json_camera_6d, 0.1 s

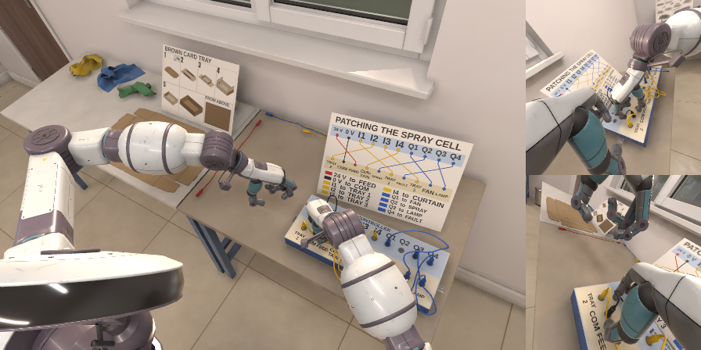R 168 171 1133, 6 56 82, -21 -80 56, 26, tips 22 27 149, 23 92 152, 9 55 89. L 32 78 1083, 17 71 69, -97 25 -2, 31, tips 24 -23 137, 24 -93 137, 9 -54 93. Base. Camera 1084, -14 -61 -78
{"right": {"position": [0.168, 0.171, 1.133], "rotation": [-0.976, 0.209, -0.069, -0.211, -0.800, 0.562], "gripper": 0.026, "thumb": [0.022, 0.027, 0.149], "index": [0.023, 0.092, 0.152], "middle": [0.009, 0.055, 0.089]}, "left": {"position": [0.032, 0.078, 1.083], "rotation": [0.188, 0.663, -0.725, -0.968, 0.251, -0.022], "gripper": 0.031, "thumb": [0.024, -0.023, 0.137], "index": [0.024, -0.093, 0.137], "middle": [0.009, -0.054, 0.093]}, "base": [0.000, 0.000, 0.000]}

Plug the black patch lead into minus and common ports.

{"right": {"position": [0.168, 0.169, 1.132], "rotation": [-0.976, 0.209, -0.068, -0.211, -0.800, 0.561], "gripper": 0.055, "thumb": [0.023, 0.007, 0.153], "index": [0.021, 0.114, 0.154], "middle": [0.009, 0.054, 0.092]}, "left": {"position": [0.027, 0.045, 1.060], "rotation": [0.190, 0.668, -0.719, -0.968, 0.248, -0.025], "gripper": 0.019, "thumb": [0.024, -0.031, 0.133], "index": [0.025, -0.083, 0.135], "middle": [0.009, -0.054, 0.093]}, "base": [0.000, 0.000, 0.000]}
